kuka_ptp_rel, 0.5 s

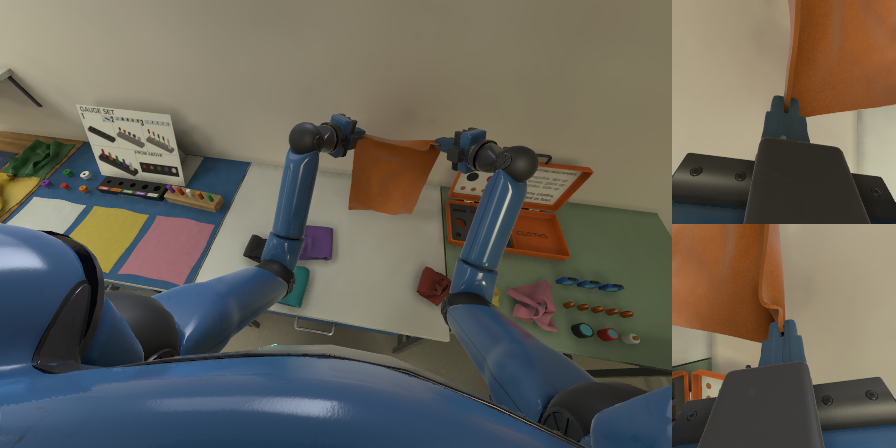R joints 8 26 108 34 -79 -117, 694 -178 1218, 77 44 -46, 40 23 89, 3. L joints -8 26 108 20 -73 -106, 694 51 1218, 77 -45 -46, -39 23 -89, 3. Torso joints 776. Base. Head 10 58. Camera 98 12 1688, 52 9 -85, 17 -98 0

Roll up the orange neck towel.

R: PTP_REL {A1 0.27, A2 -5.60, A3 3.48, A4 -0.80, A5 -0.63, A6 -0.93}
R: GRIP(0.0)
L: PTP_REL {A1 -0.58, A2 -5.63, A3 3.35, A4 -1.05, A5 0.03, A6 0.06}
L: GRIP(2.6)
